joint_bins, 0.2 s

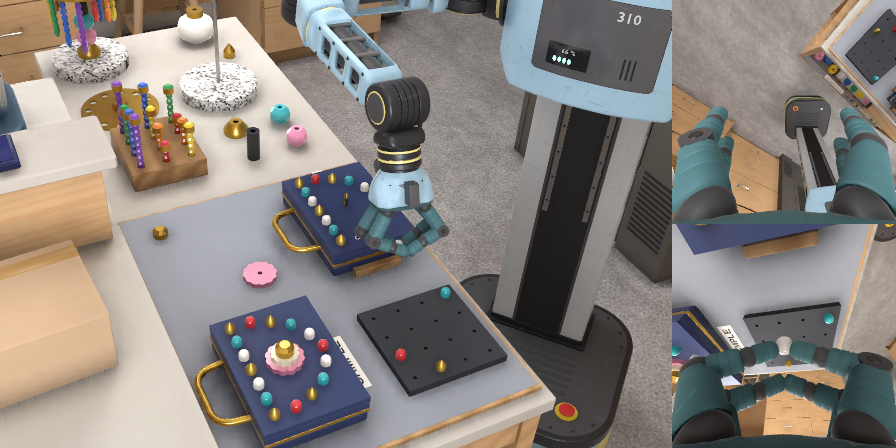R joints 95 50 -98 104 -93 65 103, 531 -149 106, 27 23 -94, -67 74 -1, 8, tips 19 -12 108, 19 12 108, -19 6 107, -19 -6 108. L joints 145 38 -126 84 -50 98 -55, 474 234 343, 0 0 -100, 0 -100 0, 112, tips 19 66 131, 19 -66 131, -19 -66 131, -19 66 131. Torso joints 616. Base. Camera 1408 128 920, -71 -31 -64, -42 90 3

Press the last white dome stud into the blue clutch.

127 156 130 153 136 130 94 0 128 128 128 128 128 128 128 128 128 128 128 128 128 128 128 128 128 128 128 255 128 128 128 128 128 128 128 128 128 128 128 128 128 128 128 128
